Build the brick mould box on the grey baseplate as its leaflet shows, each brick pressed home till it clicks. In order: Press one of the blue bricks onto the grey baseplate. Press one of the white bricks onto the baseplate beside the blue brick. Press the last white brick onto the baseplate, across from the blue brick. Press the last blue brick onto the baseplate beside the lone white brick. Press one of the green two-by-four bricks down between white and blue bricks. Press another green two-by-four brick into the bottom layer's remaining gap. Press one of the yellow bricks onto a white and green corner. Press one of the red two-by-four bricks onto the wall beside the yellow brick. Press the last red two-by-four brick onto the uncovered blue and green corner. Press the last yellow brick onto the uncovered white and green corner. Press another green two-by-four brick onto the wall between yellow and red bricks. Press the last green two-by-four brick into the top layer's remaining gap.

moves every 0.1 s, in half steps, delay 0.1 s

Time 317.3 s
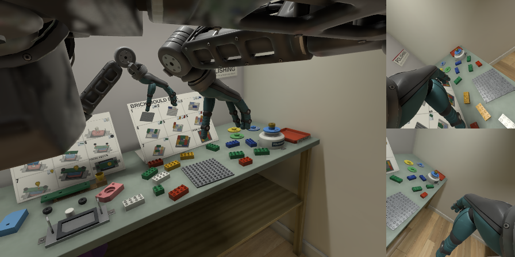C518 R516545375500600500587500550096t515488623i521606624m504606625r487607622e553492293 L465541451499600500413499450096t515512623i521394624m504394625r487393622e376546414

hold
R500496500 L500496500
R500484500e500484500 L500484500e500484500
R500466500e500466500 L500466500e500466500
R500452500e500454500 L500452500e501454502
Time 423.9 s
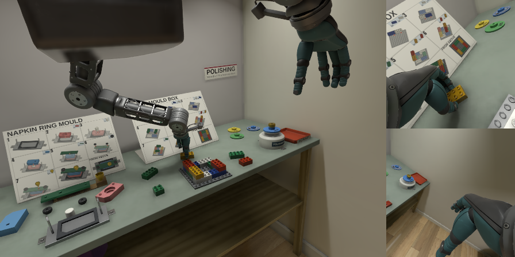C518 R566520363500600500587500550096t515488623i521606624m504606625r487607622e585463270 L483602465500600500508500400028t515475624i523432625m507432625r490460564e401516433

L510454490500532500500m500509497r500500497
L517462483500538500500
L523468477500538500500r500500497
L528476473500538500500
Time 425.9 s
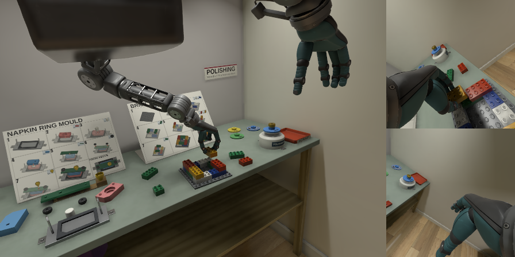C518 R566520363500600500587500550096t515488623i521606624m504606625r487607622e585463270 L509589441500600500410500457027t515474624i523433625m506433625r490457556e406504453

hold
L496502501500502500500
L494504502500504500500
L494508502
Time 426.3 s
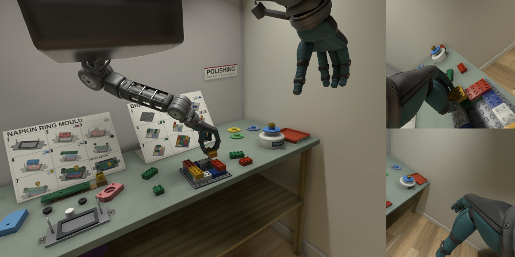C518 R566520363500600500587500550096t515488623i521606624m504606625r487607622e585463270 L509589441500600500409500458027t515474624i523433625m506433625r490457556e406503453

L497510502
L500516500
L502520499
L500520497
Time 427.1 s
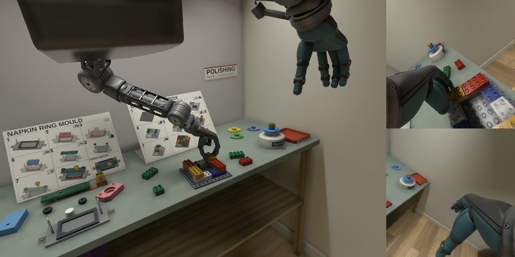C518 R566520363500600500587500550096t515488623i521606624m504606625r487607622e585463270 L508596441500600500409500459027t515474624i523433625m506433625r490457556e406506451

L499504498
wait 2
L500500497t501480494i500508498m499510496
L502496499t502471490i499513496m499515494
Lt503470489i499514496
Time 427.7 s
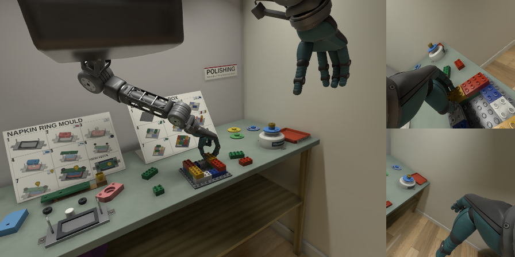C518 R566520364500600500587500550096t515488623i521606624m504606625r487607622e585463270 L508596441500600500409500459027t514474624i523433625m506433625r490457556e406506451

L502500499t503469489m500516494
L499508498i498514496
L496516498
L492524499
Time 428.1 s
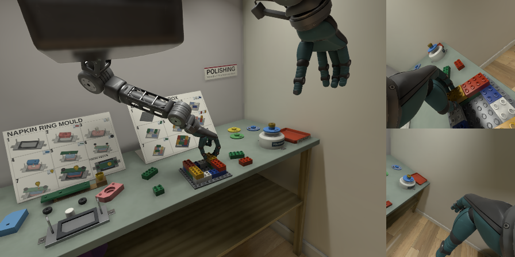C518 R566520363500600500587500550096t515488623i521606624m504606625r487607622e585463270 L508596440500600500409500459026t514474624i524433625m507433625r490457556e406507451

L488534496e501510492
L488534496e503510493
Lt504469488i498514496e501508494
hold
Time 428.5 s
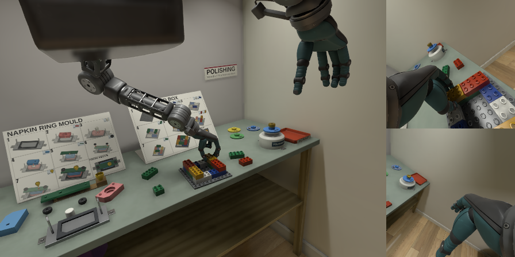C518 R566520364500600500587500550096t515488623i521606624m504606625r487607622e585463270 L508598440501600500409501459026t514474624i523433625m507433625r490457556e406507450

hold
L493510497t502484496i499507499m499508498
L499500498t500500501i501500500m500501500
L499498498t500502500i500498500m500498500
L500496500t500503500i500496500m500496500
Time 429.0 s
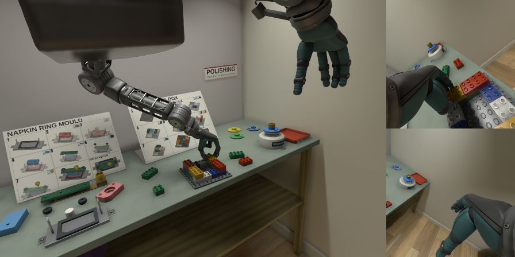C518 R566520364500600500587500550096t515488623i521606624m504606625r487607622e585464270 L508597440500600500409500459027t514475624i523433625m507433625r490457556e407507450

L501484502
L504472502t501499500i500504500m499500500r500503511
L506478501t501499500i500504500m499500500
L503490500t501500500
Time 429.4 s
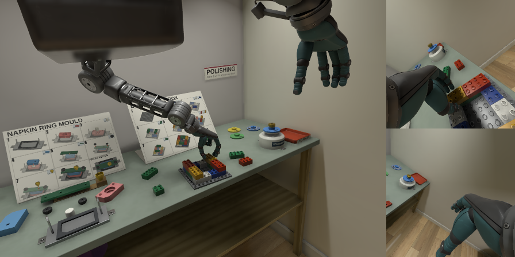C518 R566520363500600500587500550096t515488623i521606624m504606625r487607622e585463270 L508594440500600500409500459033t514477624i523430625m507429625r490458557e406506452

Lt501495500m500502500r500500502
L500500500t502483496i499506498m500508498r500499498
L500504500t500496500i500502500m500504500r500499500
L500506500i500499500m500500501
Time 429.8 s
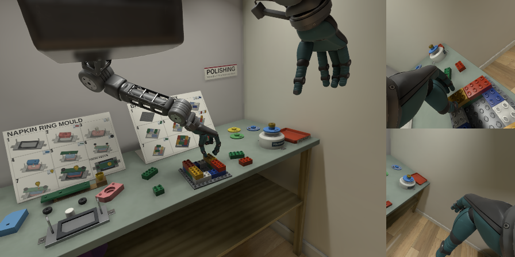C518 R566520364500600500587500550096t515488623i521606624m504606625r487607622e585463270 L509593440500600500409500459023t516471624i523434625m506432625r490460566e407505452

L497514500t499499500i501500500m500501500r500501500
L494520499t500495499i500503500r500500498
L490526497t501495499i500503500r500500497
L489534498t501496500
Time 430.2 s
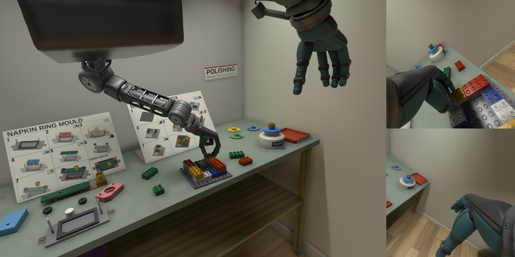C518 R566520364500600500587500550096t515488623i521606624m504606625r487607622e585463270 L509594440500600500409500459019t515468623i524435625m506435625r490460565e406506451

L487534499t501494499i500503499m500502500r500499498
Lr500499498
Lt500497500i500502500m500501501
Lm500501500r500500499
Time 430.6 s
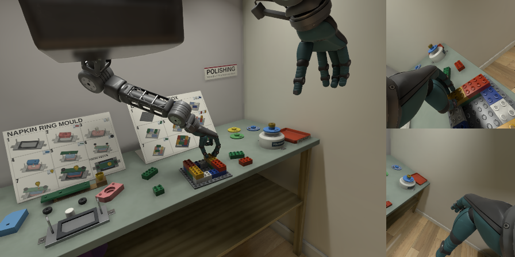C518 R566520364500600500587500550096t515488623i521606624m504606625r487607622e585463270 L509595440501600500409500459018t515469623i524436625m506435624r490459562e406506451

L489530498
L494512499t500496500i499503499m500502500
L501492502500496500500
L509480506500488500500t500501500i499499499m500499500r500501501
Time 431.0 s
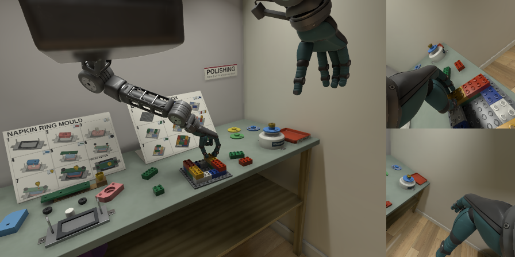C518 R566520364500600500587500550096t515488623i521606624m504606625r487607622e585464270 L509595440500600500409500459018t515468623i524435625m506434624r490459561e406506451

L520472511500476500500t500509501i500492501m500492501r500501503e509512491
L529478514500468500500t500517501i501486501m500488501r500501505
L534488517502464499500m500490501
L535496519500462500500
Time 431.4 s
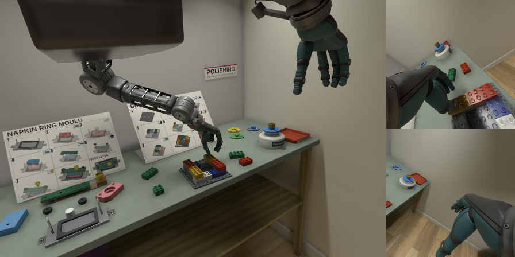C518 R566520364500600500587500550096t515488623i521606624m504606625r487607622e585463270 L512590442500600500416499446031t515475624i523429626m506428625r490460564e408509450

L537496518500460500500i500498500
L537498521500460500500m500499500
L535500519500462500500
L535502519500462500500
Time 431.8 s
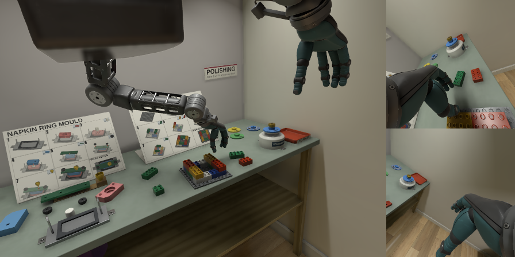C518 R566520363500600500587500550096t515488623i521606624m504606625r487607622e585463270 L520589446500600499435500424045t515483624i524423626m506423625r490460566e415519442

L538502520502462499500
L537504521501462502500
L535504519501462502500
L535506519500460500500e565526474
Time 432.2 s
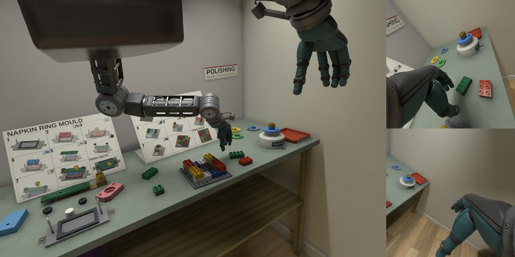C518 R566520363500600500587500550096t515488623i521606624m504606625r487607622e585463270 L528590450500600500458500409046t515483624i524423626m506423625r490460566e426528434

L535510519500460500500
L534514520500462500500
L532518517500462500500
L522526511500466500500
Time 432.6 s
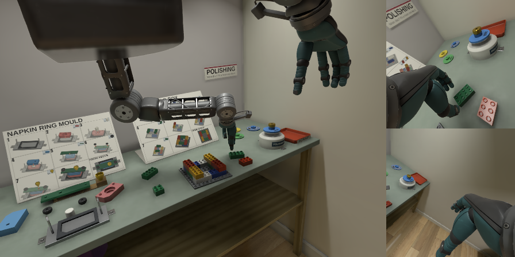C518 R566520363500600500587500550096t515488623i521606624m504606625r487607622e585463270 L535592455500600499485499401046t515483624i524423626m506423625r490460566e440533428

L515530507500472500500
L505522504
hold
L500500500503500500500
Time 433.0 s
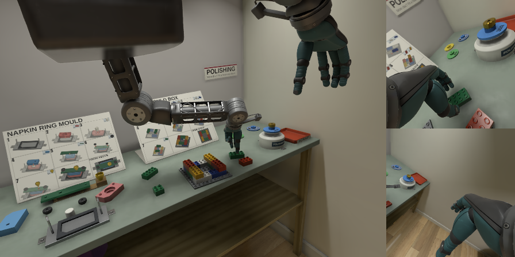C518 R566520363500600500587500550096t515488623i521606624m504606625r487607622e585463270 L539597456500600499504499400046t515483624i524423626m506423625r490460566e449535424

hold
L502500499500500500500
hold
L502508503
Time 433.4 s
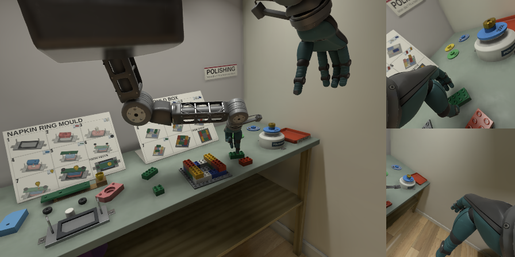C518 R566520363500600500587500550096t515488623i521606624m504606625r487607622e585463270 L539597456500600500505500400046t515483624i524423626m506423625r490460566e449535424

L505518504500498500500t500495501i500505500m500505500
L505522504
L503522500t500495500i500506500m500505500
L500518500t500495500i500506500m500505500
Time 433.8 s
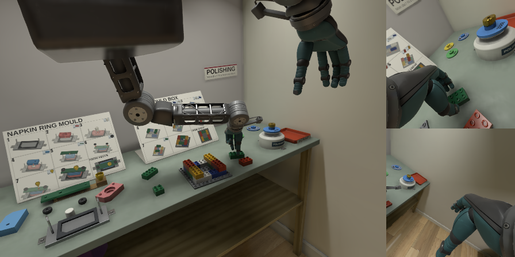C518 R566520363500600500587500550096t515488623i521606624m504606625r487607622e585463270 L540600457500600500505500400039t515480625i524427626m506426625r490460566e451535423

L500512500t500495500i500506500m500505500
L500506500i500506500m500505500
L500504500t499500500i500501500m500505500
L499504498t500497499i500502499m500501499
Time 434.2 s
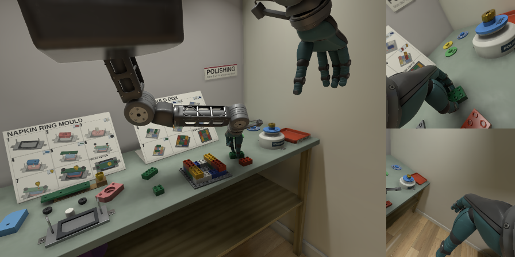C518 R566520363500600500587500550096t515488623i521606624m504606625r487607622e585463270 L540602457500600500505500400029t515476625i524432626m506432626r490460566e451535423

Lt500490498i499505499m500503499r500500499
Lt501483496i499508498m500505498r500500497
Lt502481495i499509498m499508497
L500498500i499509497r500500497
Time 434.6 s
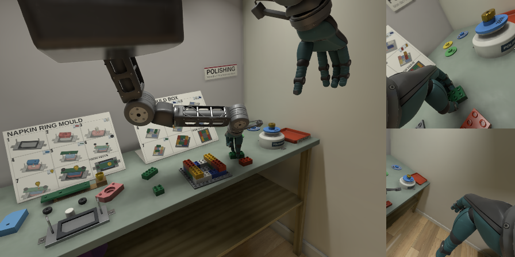C518 R566520363500600500587500550096t515488623i521606624m504606625r487607622e585463270 L540602457500600500505500400028t515475625i524433626m507433625r490460565e451535423

L500478500i498510497m499508497r500500497
L494454499500498500500
L474438491500490500500r500500497e472500505
L450436481500484500500
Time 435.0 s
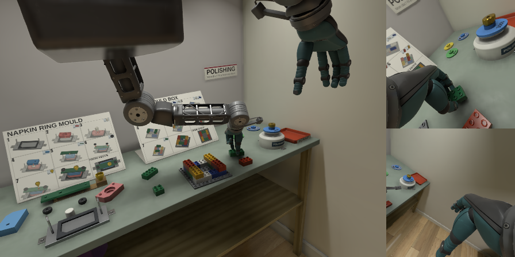C518 R566520363500600500587500550096t515488623i521606624m504606625r487607622e585463270 L539598456500600500506500400027t515475624i523433625m506433625r490460561e450535423

L428448470500480500500r500499497
L413464463500478500500
L406480461500478503500
L406490461500478503500t501482495r500499498e427496476
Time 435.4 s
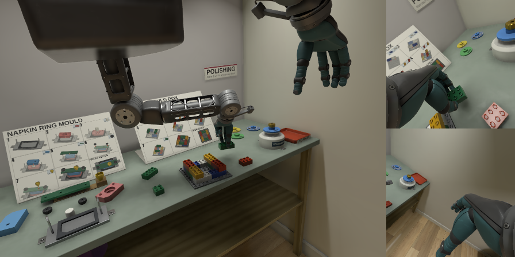C518 R566520363500600500587500550096t515488623i521606624m504606625r487607622e585463270 L526587451501600500519500402027t515475624i523433625m506433625r490459558e438535420

L407496462500478500500e427492476
L411498465500480500500e430490474
L423502466501484502500r500499499e440488474
L437508473501486502500
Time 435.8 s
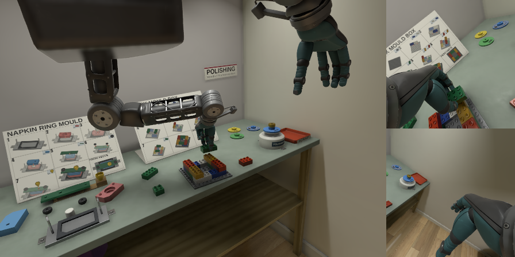C518 R566520363500600500587500550096t515488623i521606624m504606625r487607622e585463270 L506585443501600500534500406027t515475624i523433625m506433625r490458556e423534415

L458516483500490500500
L476522490498494501500
L490516497
L497506500
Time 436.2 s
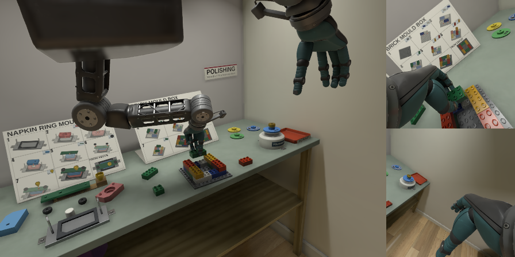C518 R566520363500600500587500550096t515488623i521606624m504606625r487607622e585463270 L496588439500600500541500409027t515475624i523433625m506433625r490457556e416532411

hold
hold
L504504499499500506500
L506508501495500511500
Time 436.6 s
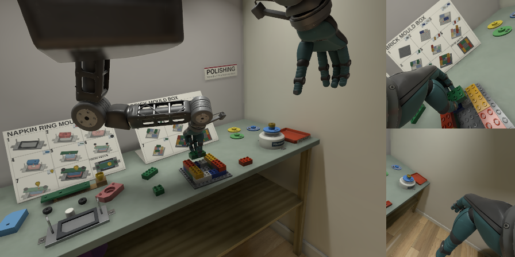C518 R566520363500600500587500550096t515488623i521606624m504606625r487607622e585463270 L496589439500600500541500409027t515475624i523433625m506433625r490457556e416532411

L506510501495500511500
L504510502497500507500
L503508500
L504506502
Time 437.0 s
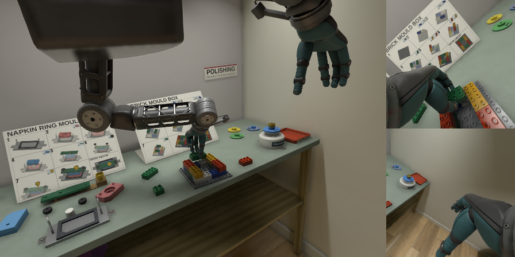C518 R566520363500600500587500550096t515488623i521606624m504606625r487607622e585463270 L497591439493600497541500409027t515475624i523433625m506433625r490457556e419533411

L504504502502500496500
L500504500504500492500
L497506500503500490500
L497510500503500490500
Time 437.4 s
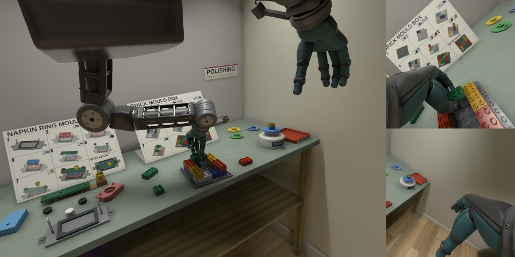C518 R566520363500600500587500550096t515488623i521606624m504606625r487607622e585463270 L497592439497600499541500409027t515475624i523433625m506433625r490457556e419533410

L498512501
L499512498
L500510500
L499510498
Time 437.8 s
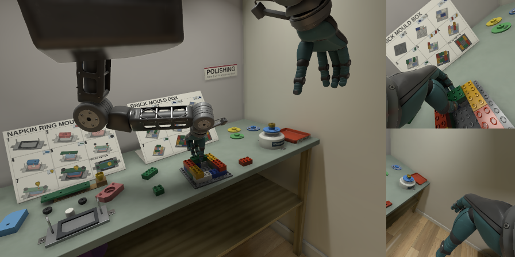C518 R566520363500600500587500550096t515488623i521606624m504606625r487607622e585463270 L497594439500600500541500409027t515475624i523433625m506433625r490457556e417533410

hold
hold
hold
L497510500t503474492i499514496m500512496
L496520498t504468488i498517494m500515494
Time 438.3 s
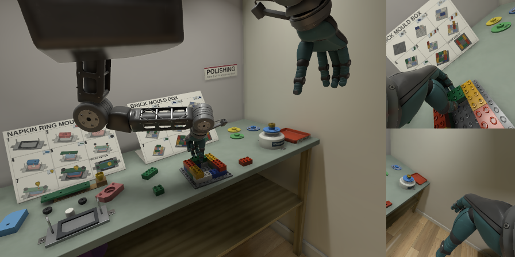C518 R566520364500600500587500550096t515488623i521606624m504606625r487607622e585463270 L497595439500600500541500409026t514474624i523433625m506433625r490457556e417533409

L495526496i498517495
L494532495t504467488e500500503
L493530493
hold
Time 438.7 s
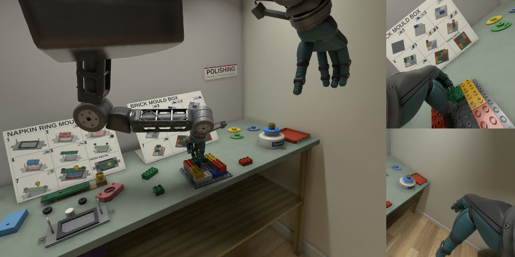C518 R566520364500600500587500550096t515488623i521606624m504606625r487607622e585463270 L497598439501600500541500409025t514475624i523434625m507434624r490457556e417533409

hold
L495508496t503474492i499512497m499511497
L499498498t501491498i500504499m500504499
L499498498t500501500i500499500m500499500
Lt500503500i499497500m500497500
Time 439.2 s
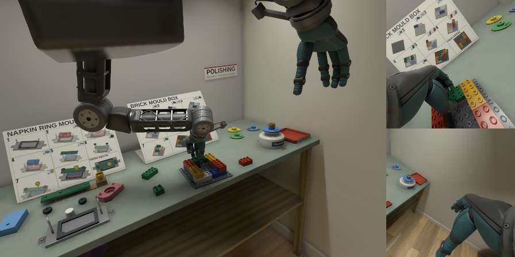C518 R566520364500600500587500550096t515488623i521606624m504606625r487607622e585463270 L497597439500600500541500409026t515475624i524434625m507434624r490457556e417533410

Lt500505500i499495500m500495500
Lt500509499i500489499m500489500r500502504
Lt500507500i500491500m500492501r500503506
Lt500504500i501495500r500502508
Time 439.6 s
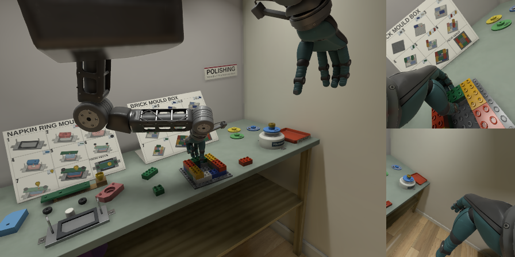C518 R566520363500600500587500550096t515488623i521606624m504606625r487607622e585463270 L497597439500600500541500409038t515481624i523428625m507428624r490458556e417533410

hold
L500488500t500499500r500500504
L497466500500498500500
L473456497500490500500r500500502
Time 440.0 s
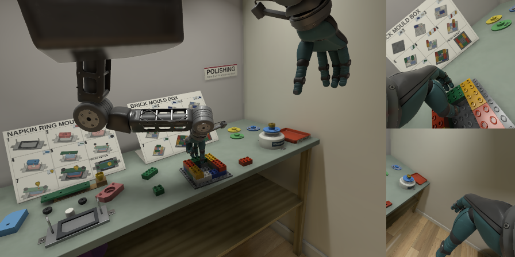C518 R566520363500600500587500550096t515488623i521606624m504606625r487607622e585463270 L497596439500600500541500409047t515485624i524423625m507423625r490460564e417533410

L437468493500480500500
L408484487500472500500e437474476
L396494485501468502500e430468471
L395498486501468502500e431464465
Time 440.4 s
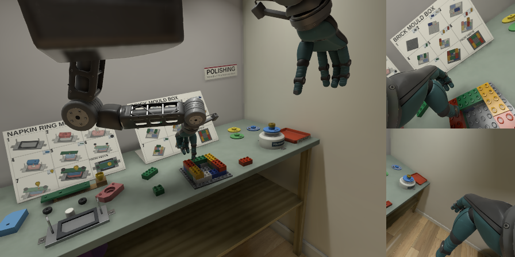C518 R566520363500600500587500550096t515488623i521606624m504606625r487607622e585463270 L485590437500600500553499415046t515484624i524423625m507423625r490460566e409529407

L395500486500468500500e432460460
L395502486500468500500e437456459
L399506485500470500500e444454459
L408510487501472502500e454458462
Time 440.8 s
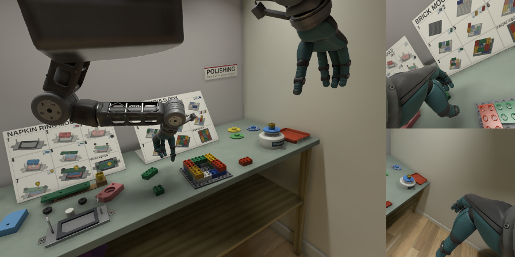C518 R566520363500600500587500550096t515488623i521606624m504606625r487607622e585463270 L463589435501600500571499429046t515484624i524423625m507423625r490460566e394521399

L421516489501476502500e466464465
L442524494500480500500e482478474
L465530495500486500500
L484526499500490500500
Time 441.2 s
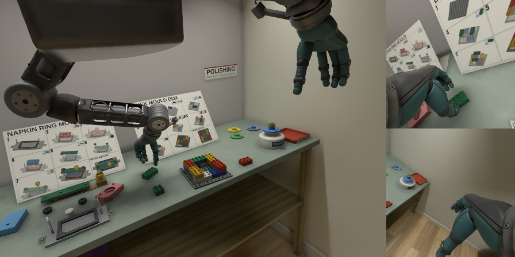C518 R566520363500600500587500550096t515488623i521606624m504606625r487607622e585463270 L447593432500600500582500443046t515484624i524423625m507423625r490460566e387513391

L494514499
L500504500
hold
hold
